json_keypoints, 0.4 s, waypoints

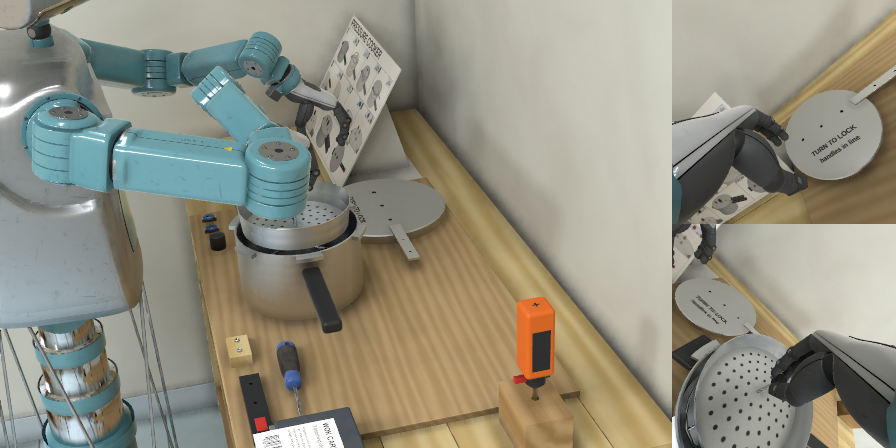R 419 -93 214, 0 -1 -100, 99 -10 1, 9, tips 15 33 124, 25 54 125, 6 60 125. L 562 182 166, 0 0 -100, -100 3 0, 59, tips 15 -10 125, 21 -84 126, 4 -85 125. Base. Camera 15 -1675 994, 26 85 -46, 94 -32 -7
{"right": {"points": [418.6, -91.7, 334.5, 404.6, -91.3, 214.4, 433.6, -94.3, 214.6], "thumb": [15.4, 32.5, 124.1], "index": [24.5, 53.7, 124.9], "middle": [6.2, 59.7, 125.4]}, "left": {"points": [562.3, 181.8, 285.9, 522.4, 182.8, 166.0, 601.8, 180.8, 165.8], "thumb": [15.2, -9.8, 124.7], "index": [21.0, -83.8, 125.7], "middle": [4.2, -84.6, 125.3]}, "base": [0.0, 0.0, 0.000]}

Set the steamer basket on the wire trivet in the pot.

{"right": {"points": [420.6, -91.2, 261.9, 410.0, -90.7, 142.0, 429.9, -93.0, 141.9], "thumb": [17.3, 51.5, 117.0], "index": [21.7, 44.1, 121.0], "middle": [5.5, 48.8, 120.3]}, "left": {"points": [562.5, 181.6, 285.7, 522.2, 182.6, 165.9, 602.1, 180.6, 165.6], "thumb": [15.4, -9.5, 124.7], "index": [21.0, -84.0, 125.7], "middle": [4.2, -84.2, 125.3]}, "base": [-0.5, 0.4, 0.000]}
